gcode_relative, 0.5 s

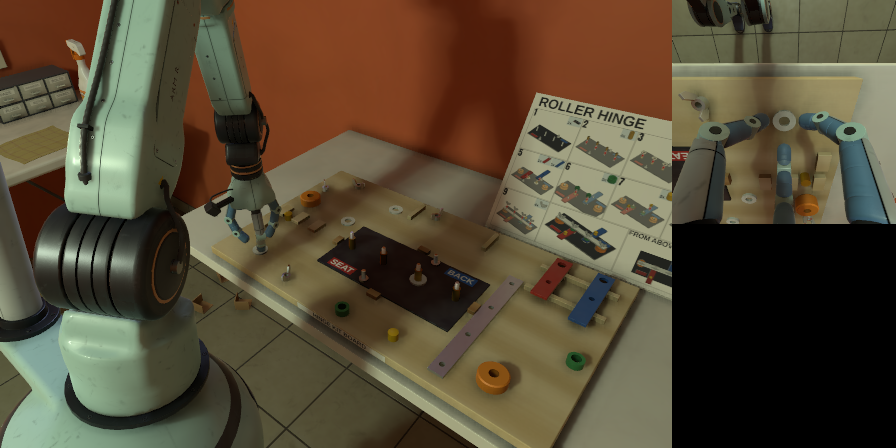R 324 205 55, 0 -1 -100, 53 85 -1, 40, tips 0 -28 147, 24 14 146, -24 14 147. Base. Camera -188 -453 650, 62 54 -57, 64 -77 -4

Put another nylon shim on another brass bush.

G91 G1 X0.4 Y0.7 Z-7.6 A0.0 B0.0 C0.0 S40.3
